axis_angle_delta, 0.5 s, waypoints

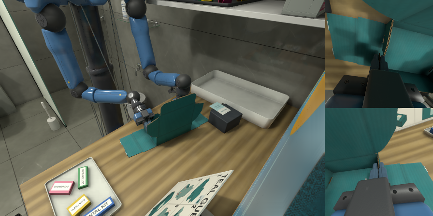R 533 -32 56, 89 -10 -45, -12 -99 -1, 6. L 515 182 38, 1 0 -100, -13 -99 0, 7. Base. Camera 1010 -358 668, -61 50 -62, 63 77 0

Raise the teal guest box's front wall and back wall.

right position: 0.1 0.0 -0.9; rotation: -0.33 0.92 0.22 0.6; gripper: 0.4
left position: 0.3 -0.1 -0.6; rotation: 0.03 -1.00 0.00 1.0; gripper: 2.4
base: 0.0 0.0 0.0
